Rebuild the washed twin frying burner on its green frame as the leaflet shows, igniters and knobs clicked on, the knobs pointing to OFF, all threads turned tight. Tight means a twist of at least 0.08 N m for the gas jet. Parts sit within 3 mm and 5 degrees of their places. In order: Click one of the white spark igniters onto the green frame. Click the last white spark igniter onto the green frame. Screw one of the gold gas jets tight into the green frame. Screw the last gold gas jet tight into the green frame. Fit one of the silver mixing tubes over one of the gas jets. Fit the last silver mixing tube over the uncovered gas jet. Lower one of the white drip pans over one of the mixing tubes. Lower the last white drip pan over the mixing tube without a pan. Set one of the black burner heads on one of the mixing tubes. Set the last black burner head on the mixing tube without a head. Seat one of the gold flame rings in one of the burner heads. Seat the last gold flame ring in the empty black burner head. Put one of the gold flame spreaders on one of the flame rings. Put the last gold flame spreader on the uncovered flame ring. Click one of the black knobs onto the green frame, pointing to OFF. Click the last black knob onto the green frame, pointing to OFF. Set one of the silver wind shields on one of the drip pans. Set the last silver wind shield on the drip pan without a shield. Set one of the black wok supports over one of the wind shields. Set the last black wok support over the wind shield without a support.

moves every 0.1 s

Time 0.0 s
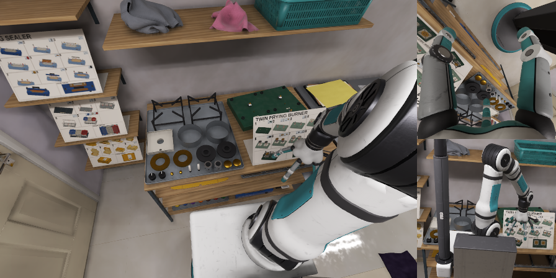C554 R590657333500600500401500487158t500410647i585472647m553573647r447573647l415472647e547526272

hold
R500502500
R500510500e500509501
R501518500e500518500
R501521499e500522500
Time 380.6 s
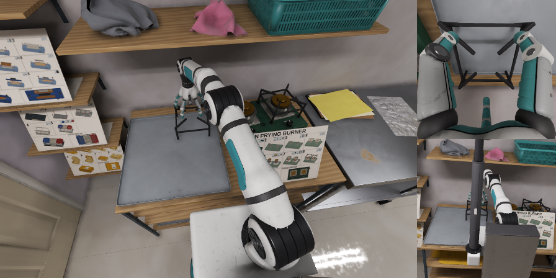C554 R476674436500600500430500572152t500416647i579474647m549568647r450568647l420474647e513586344

R501508499
R501518500
R501525500
R501527500
R502528499
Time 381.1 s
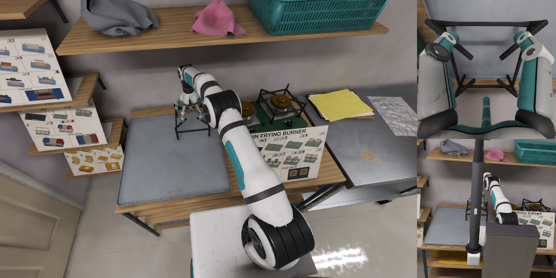C554 R476684436500600500430500572152t500416647i579474647m549568647r450568647l420474647e512592345

R502528499
R501528499
R501526499
R501522499
R501518499501501500500
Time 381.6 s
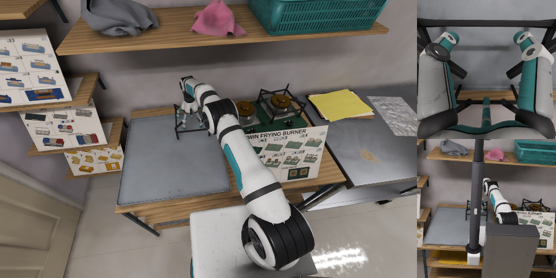C554 R476700436500600500430500572152t500416647i579474647m549568647r450568647l420474647e512602347

R501513498
R501509498500500500500t500497500i503500500m501502500r499502500l498499500
R502506499t500494500i506499500m503505500r497505500l495498500
R502504499t500491498i509498498m505507498r495507498l492497498
R501501499t500490496i510497496m506508496r494508496l490497496
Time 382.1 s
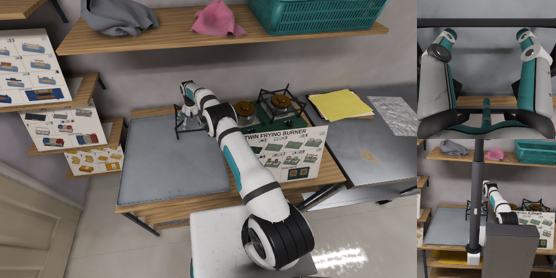C554 R476705436500600500431500572158t500411647i585473647m552573646r447573647l415472647e511606348

R501500499t500489494i510496494m507509494r494508494l490497494
R501499500t500487492i511496492m507509492r493509492l489497492
Rt500488491i511496491m510513489r493510491l484495488
R501498500t500482487i515495489m514519485r492511491l477493484
Rt500477481i521492484m519526479r487518486l469490478
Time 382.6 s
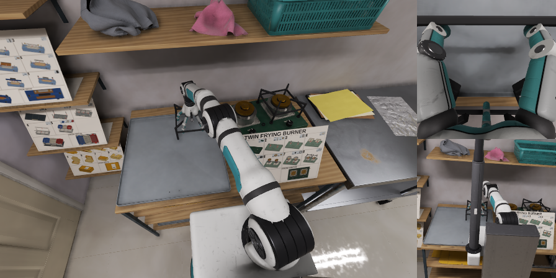C554 R476706437500600500431500572158t500403641i594471640m554574644r443578642l413472643e511607348

R501497500t500472477i526490480m523531472r483524480l463488472
R501497500t500470474i528489477m525534467r481527476l460487467
R502497500t500470473i528487475m526535462r479531471l458486462
Rt500472474i526487473m527534457r477534465l459485457
Rt500473475i523487473m527532454r478534461l461484454
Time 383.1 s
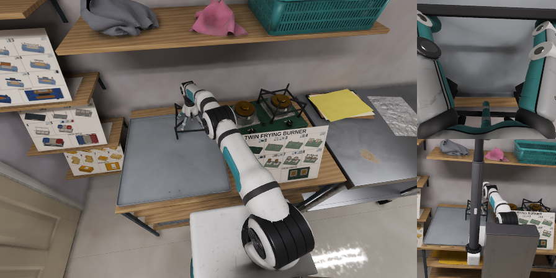C554 R476707437500600500431500572158t500394632i606470636m557583643r441578644l404472642e512609347

R501494499t500472474i524487471m528533451r476536456l459483450
R501494500t500471472i524486469m528533452r475538451
R501495500t500470472i525486467m528532453r475539449
Rt500470471i526485465m528532454
R501494499t500469470i527484463m528531454l460483451
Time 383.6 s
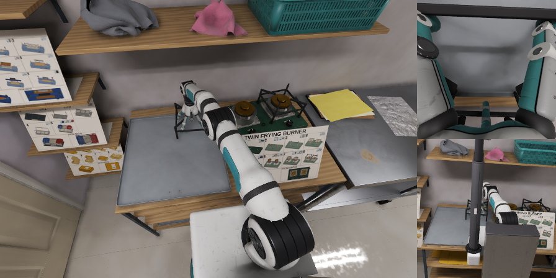C554 R476707438500600500431500572158t500393632i607470635m556582643r441578644l403471642e512611347

R501490499t500469470i526484463
R502486498t500468469i526484464m528531455r476539450l461483452
R502483498t500468468i525484465m528530456
R501483498t500468467i524484466m527529457r476538451l461482452
R501484498t500468467i523484468m527529458
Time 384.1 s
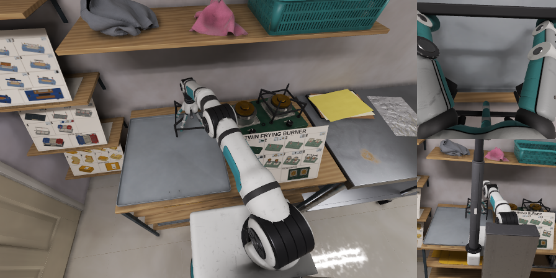C554 R476702438500600500431500572158t500392632i608469635m558583642r442578644l404471642e512606347

R501485498t500468466i522484468m527528458
Rt500467466i521484469m527528459r476538451l461482452
Ri520484471m526527460
Rt500468466i518484472m526527461r476539452l462482453
R502495499t500468466i517484473m526526462
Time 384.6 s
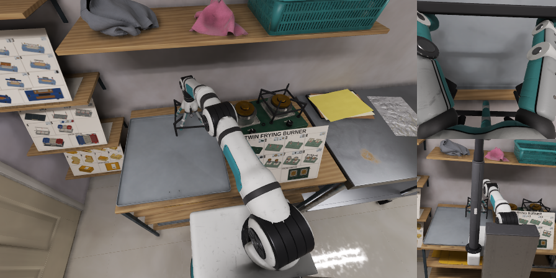C554 R476699438500600500431500572158t500391631i608468634m558581643r442577645l403470642e512605347

Rt500467465i516483474m525525462r477539452
Rt500468465i514484475m525525463r477540452
Rt500468465i513484476m524524464l463483454
R501495498t500468466i512484478m524524466l463483455
Rt500468466i512484477m523523466r478540452
Rt500468466i512484477m523522467r478541453l464484456
Rt500468466i512485477m522521469l464484457
Rt500468466i512485477m522521469r479541453l465484457
Rt500468466i512485477m522521469r479541454l465484458
R502493498t500468466i512485477m522521468
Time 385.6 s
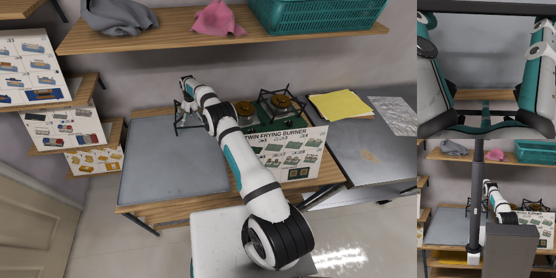C554 R476699438500600500431500572158t500390630i607465634m559580643r442575645l403468642e512604347

R503487498t500469466i512486477m522521468r480541454l466485459
R505479499t500469466i513486477m521521469l466485460
R511473500t500469467i513486478m521521469r480541455l467485461
R519470501500499500500t500469467i513486477m521521469r481540455l467485461
R531469502500498500500t500469467i513486477m521521469r481540456l468485462
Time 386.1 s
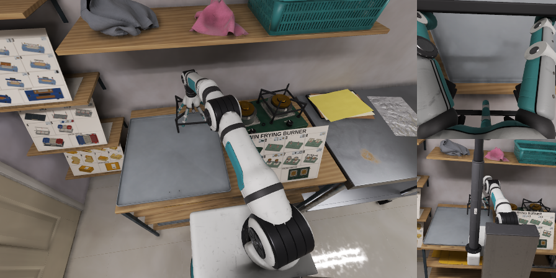C554 R481690439500600500430500572158t500390630i607464634m559580643r442576645l403468642e514596347

R539469503500497500500t500469467i513486477m521521469r482540456l469485463
R544468504500497500500t500469467i513487478m520521469r482540457l470485464
R545469504500498500500t500469467i513487478m520521469r482539458l470485465
R546469504500498500500t500469467i513487478m520521469r482538458l471486466
R546469504500498500500t500469467i513487478m520521469r482537459l472486467
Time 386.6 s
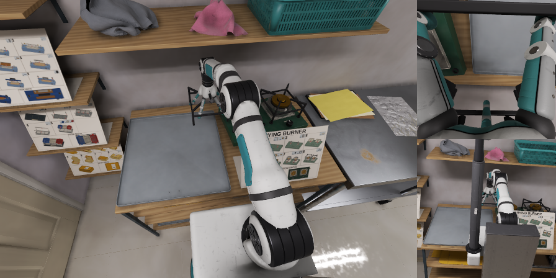C554 R504675441500600500427500568158t500390630i607464634m560580643r444577645l403469642e526582345

R547470505500498500500t500469467i513488478m520522469r482537460l473486468
R548474504499497499500t500469467i513488478m519522470r483536461l474486469
R551480504500497499500t500469467i513488478m519522470r483535462l476486470
R552486505500497500500t500469467i513488478m519522469r484535462l476486470
R553491505500497500500t500469467i513488478m519522469r484534463l476486470
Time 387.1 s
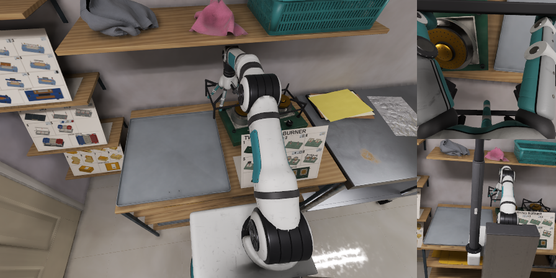C554 R530664445500600500423500563158t500390630i607464634m560580643r445578645l403469642e538577345

R553495505500498500500t500469467i513488478m518522469r484533464l476486470
R552498504500498499500t500469467i513489478m518522469r484532465l476486470
R546503503500498499500t500469467i513489478m518522469r485531466l476486470
R532515502501498500500t500469467i513489478m518523469r485530467l476486470
R518527501t500469467i513489478m518523469r485530467l476486470
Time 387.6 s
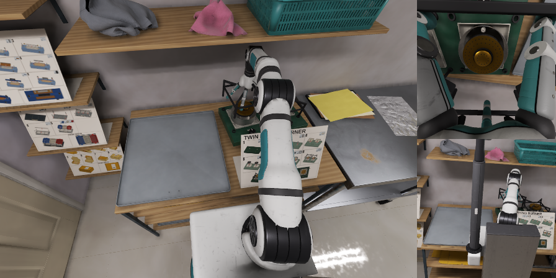C554 R555668448499600500419499559158t500390629i607464634m560580643r445579645l403468642e549583348

R507537499t500469467i513489478m518523469r485530467l476487470
R501539499t500469467i513490478m518523469r485530467l476487470
R499532498501500499500t500469467i513490478m517523469r485529467l476487470
R499521498t500469467i513490478m517523469r485529467l476487470
R500512498t500469467i513490478m517523469r485529467l476487470
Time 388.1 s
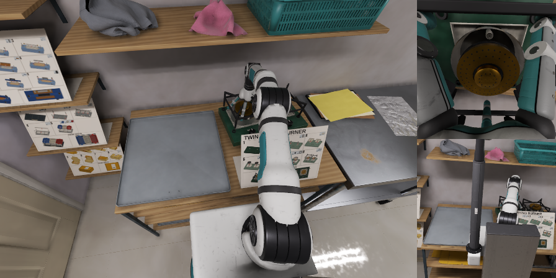C554 R557688448500600501419500559158t500390629i607464634m560580643r445579645l403468642e550592350

R500507498t500469467i513490478m517523469r484529467l476487470
R500502498t500469467i513490478m517523469r484529467l476487470
Rt500469467i513490478m517523469r484529467l477487470
Rt500469467i513490478m517523469r484529467l477487470
Rt500469467i514491478m517523469r484529467l477487470
Rt500469467i514491478m517524469r484529467l477487470
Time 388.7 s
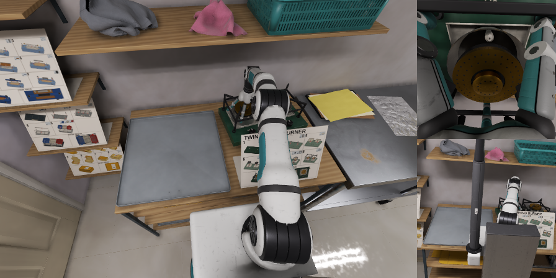C554 R557691448500600501419500559158t500390629i607464634m559581643r444579645l402468642e550594351

Rt500469467i514491478m517524469r484529467l477487470
Rt500469467i514491478m517523469r484528467l477487470
Rt500469467i514491478m517523469r484528467l477487470
Rt500469467i514491478m517523469r484528467l477487471
R500495498t500469467i514491478m517523469r484528467l477487471
R498496496501501499500t500469467i514491478m517523469r484528467l477487471
R498497495t500469467i514491478m518523469r484528467l477487471
R499499496501500500500t500469467i514491478m518523469r484528467l477487471
R500500498t500469467i514491478m518523469r484528467l477487471
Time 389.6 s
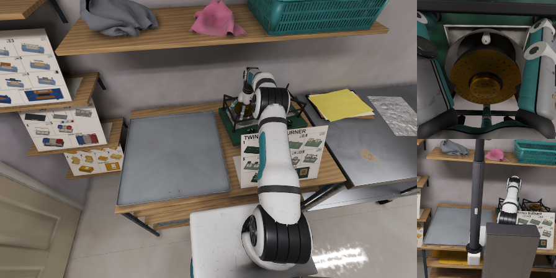C554 R557692447501600502420500560158t500390629i607464634m559581643r444579645l402468641e549591350

R500500499t500469467i514492478m518523469r484528467l477487471
R500501499t500469467i514492478m518523469r484528467l477487471
R500501499t500469467i514492478m518523469r484528467l477487471
R500500498t500469467i514492478m518523469r484528467l477487471
Rt500469467i514492478m518523469r484528467l477487471
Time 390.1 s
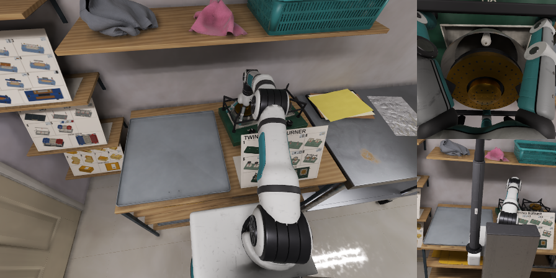C554 R557695447501600502420499559158t500390629i607465634m558581643r443579645l402468641e549593351

Rt500469467i514492478m518523469r484528467l477488471
Rt500469467i514492478m518522469r484528467l477488471
Rt500469467i514492478m518522469r484528467l477488471
Rt500469467i514492478m518522469r484528467l477488471
Rt500469467i514492478m518522469r484528467l477488471
Rt500469467i514492478m518522469r484528467l477488471
Rt500476479i512493483m511513483r490518481l488492484
R501496498500501500500t500493499i503498494m502501496r498504494l502499498
R503496496500501501500t500502505i498501499m500499498r498502496l503501500
R503496495t500507508i494502502r498503496l503501499
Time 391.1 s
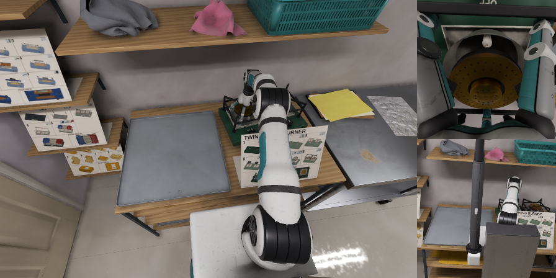C554 R557694446500600503420498560158t500392634i604467637m553576645r448574646l409471644e550592351

Rt500511508i494501501m504503497r495505496l499500498
R501498498501501501500t500506505i497500500m504503498r496504498l499499499
R500498499503501502500t500507505i496500503m504502499r497502499l499499500
R500497499505501502500t500506503i496501503m502501499r498501499l500498500
R501497499506501502500t500506504i495501504m502500500l501499501
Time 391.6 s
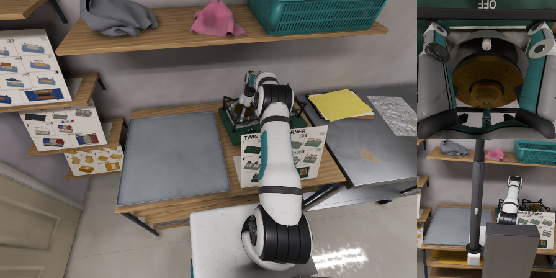C554 R557694446498600508421494561158t500403643i596469640m554576645r447574646l411472644e550588350

R501496499506501502500t500505503i494502504m500499500r499501500l501499501
R500497499506500502500t500504503i494502504r499501500l501499501
R500496499504500502500i494502504m499499501r499501500l501500501
R501495499502500501500t500501500i497501501m499499501r500499501l502500501
R501494499502500500500t500504501i493502503m496494503r504495502l508503503
